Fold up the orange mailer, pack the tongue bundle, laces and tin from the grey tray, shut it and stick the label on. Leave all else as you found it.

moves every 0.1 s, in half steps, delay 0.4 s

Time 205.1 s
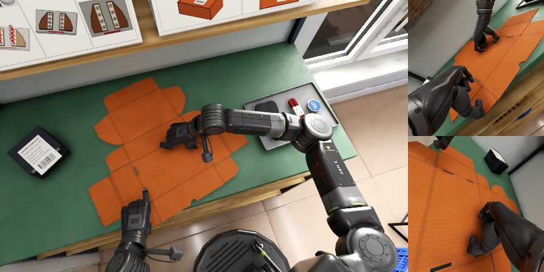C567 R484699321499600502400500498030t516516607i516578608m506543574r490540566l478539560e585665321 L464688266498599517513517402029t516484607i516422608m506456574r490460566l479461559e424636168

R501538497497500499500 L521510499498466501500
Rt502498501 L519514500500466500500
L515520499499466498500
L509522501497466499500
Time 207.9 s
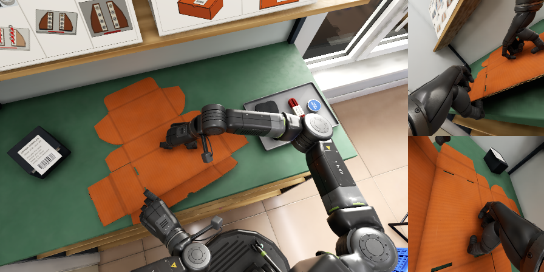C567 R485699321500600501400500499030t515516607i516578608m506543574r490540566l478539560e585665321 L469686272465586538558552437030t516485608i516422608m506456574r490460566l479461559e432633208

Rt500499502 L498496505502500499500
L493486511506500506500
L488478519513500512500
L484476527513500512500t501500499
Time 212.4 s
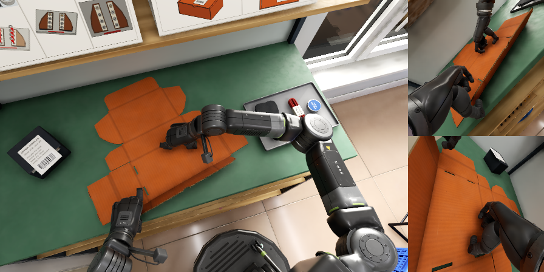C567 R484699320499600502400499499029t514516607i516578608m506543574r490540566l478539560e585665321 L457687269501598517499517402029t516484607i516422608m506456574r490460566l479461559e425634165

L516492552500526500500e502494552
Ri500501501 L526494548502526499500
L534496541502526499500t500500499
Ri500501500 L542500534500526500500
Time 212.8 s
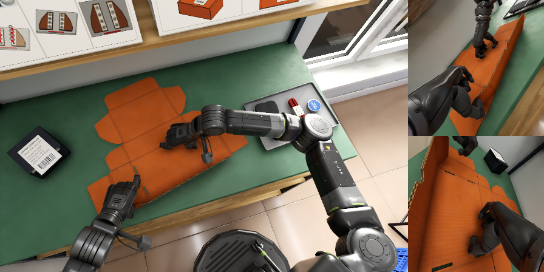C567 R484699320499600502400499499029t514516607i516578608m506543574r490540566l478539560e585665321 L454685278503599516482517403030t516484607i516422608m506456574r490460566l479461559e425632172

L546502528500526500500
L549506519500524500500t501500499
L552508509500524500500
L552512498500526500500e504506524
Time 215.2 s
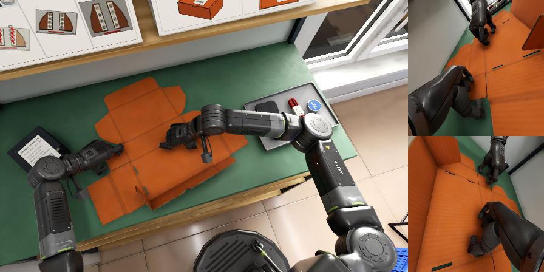C567 R484699320500600501400500499029t514516607i516578607m506543574r490540566l478539560e585665321 L429698309510599510433515427029t516484607i516422608m506456574r490460566l479461559e437652219

Ri499501501
Lt501498500
hold
Lt501497499
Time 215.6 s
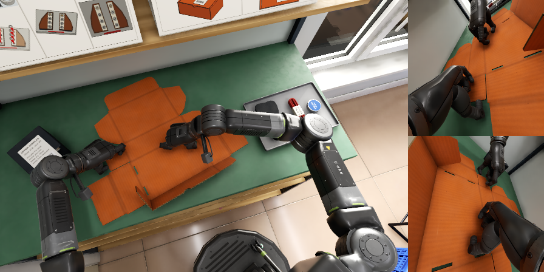C567 R484699320499600502400499499029t514516607i516577608m506543574r490540566l478539560e585665321 L430698309509599510433513427031t515486607i516422608m506456574r490460566l479461559e437652219

L509508507
Ri499502501 L506500506502500495500t502496499
L504490505507500491500
Rt501499503 L502480506515500484500
L505470507522500479500t502495498
L510464509527500475500
L517460513529500473500
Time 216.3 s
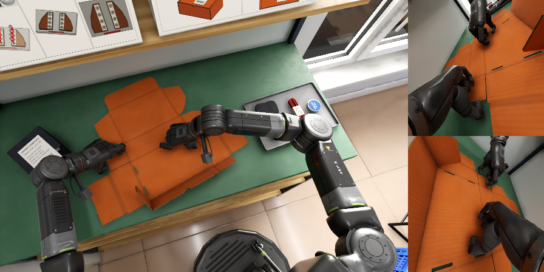C567 R484699320500600502400500499029t514516607i516577608m506543574r490540566l478539560e585665321 L430698309510599511433515427031t515486608i516422608m506456574r490460566l479461559e437652219

L528460518530500472500t500495498
Ri499503501 L533466520529500473500
L536476523524500477500
L538488524519500481500e504544494
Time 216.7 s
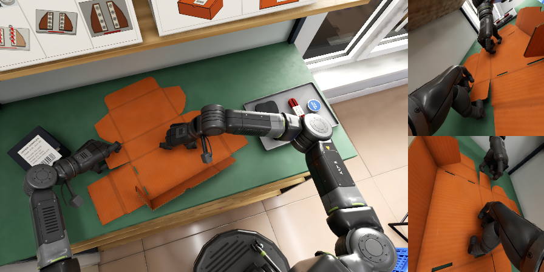C567 R484699320500600502400500499029t514516607i516577607m506543574r490540566l478539560e585665321 L430692310524593526437536431030t517485607i516422608m506456574r490460566l479461559e435655215

Rt502500503 L538498524514500486500t500501501
L539506526509500490500t500504502
L537510527t499508502e511528507
L537500525t499506501
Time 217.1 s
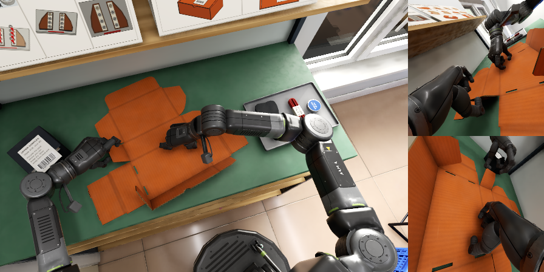C567 R484699320500600502400500499030t513516607i516578607m506543574r490540566l478539560e585665321 L435682312539582542445557440024t517479605i516422608m506456574r490460566l479461559e433660212

Rt502499503 L533494522t499504501
Ri499501501 L533500522
L534508524495500504500t500502500
L534516524487500511500
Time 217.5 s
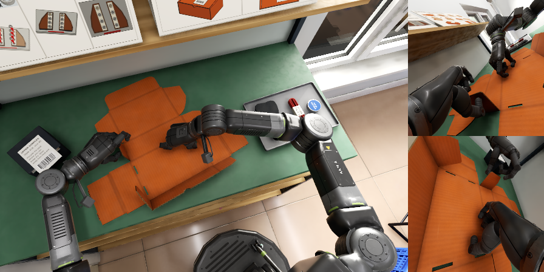C567 R484699320500600501400500499029t513516607i516578607m506543574r490540566l478539560e585666321 L443682317543577546448563443028t516482606i516422608m506456574r490460566l479461559e435666213

L533522522483500517500
Rt503499503 L530528519479500518500t500500499
Ri500501502 L528534520480500520500t501499499
L521534518481498518500
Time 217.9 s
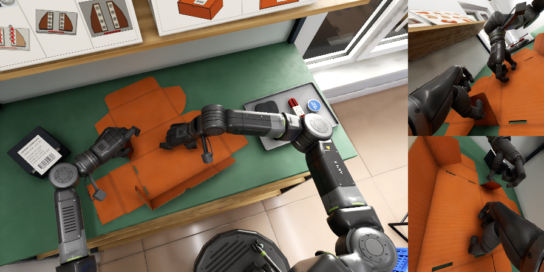C567 R484699320500600502400500498030t513516607i516578607m506543574r490540566l478539560e585666321 L450683321542579545447561442031t515486607i516422608m506456574r490460566l479461559e436667215

L512524510487500511500
L498500501
Ri499500501 L485462486497502503500e490466495
L472428474496504506500
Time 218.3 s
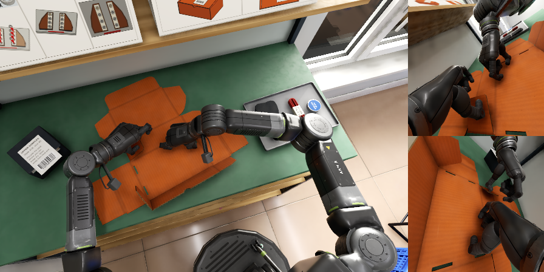C567 R484699320499600502400500498030t514516607i516578607m506543574r490540566l478539560e585665321 L456689325530589533439545434030t516485607i516422608m506456574r490460566l479461559e438663220

L464412466494506506500
L461418457494506506500
L458440441492506507500
L452464426492506507500
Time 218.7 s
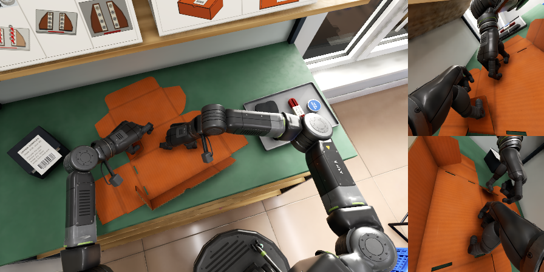C567 R484699320499600501400499498030t514516607i516578608m506543574r490540566l478539560e585665321 L455686323526592528437538433029t516484607i516422608m506456574r490460566l479461559e439659221

L449488416494506506500e464486436
Rt502500503 L450502414494506506500
L450516414492508507500
L451524418492508507500
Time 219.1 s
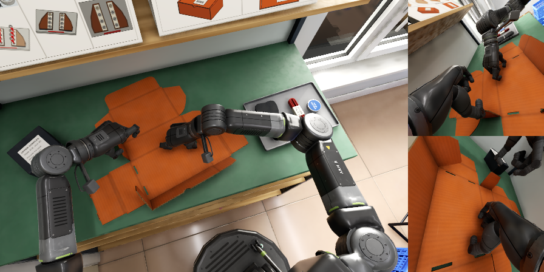C567 R484699320499600501400499498030t514516607i516578608m506543574r490540566l478539560e585665321 L447671313522595522432532434029t516484607i516422608m506456574r490460566l479461559e435649217

L452536424491506505500
L451548428491506505500e486512448
L453556434494506506500e488512449
L458566441494506506500
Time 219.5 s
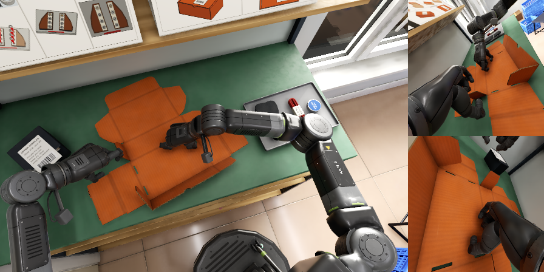C567 R484699320499600502400499498030t514516607i516578608m506543574r490540566l478539560e585665321 L437672294518597518428525436029t516484607i516422608m506456574r490460566l479461559e428648203

L469580462492506507500
L482588485492506507500
L493574498495504504500
L499552503
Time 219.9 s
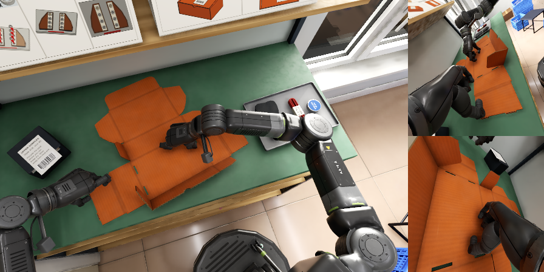C567 R484699320499600502400499498030t514516607i516578608m506543574r490540566l478539560e585665321 L427682279514598513424519438029t516484607i516422608m506456574r490460566l479461559e425651191

L505526507
Rt503501503 L512510510
L515508512t499500500
L515506512
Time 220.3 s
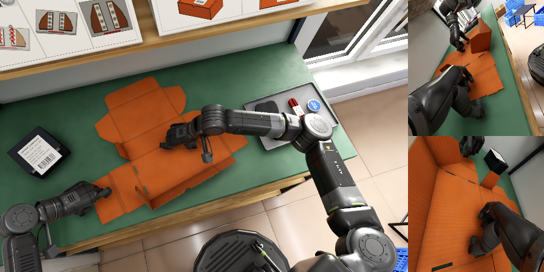C567 R484699320499600501400499498030t514516607i516578608m506543574r490540566l478539560e585665321 L423698275511599508421514440029t516484607i516422608m506456574r490460566l479461559e425657189

hold
hold
hold
L504498505502500495500
